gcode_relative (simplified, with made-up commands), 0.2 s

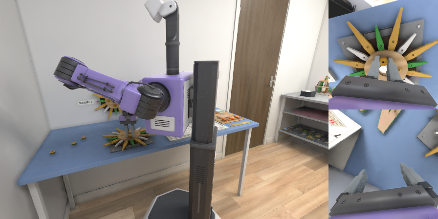R 399 -320 77, 0 0 -100, 4 100 0, 94. L 314 10 50, 0 -1 -100, 94 35 0, 23. Base. Camera -176 722 455, 34 -89 -29, -94 -35 -2

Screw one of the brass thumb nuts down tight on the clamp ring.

T2 G91 G1 X-0.3 Y-0.2 Z-0.1 A0.0 B0.0 C-23.1 S16.8
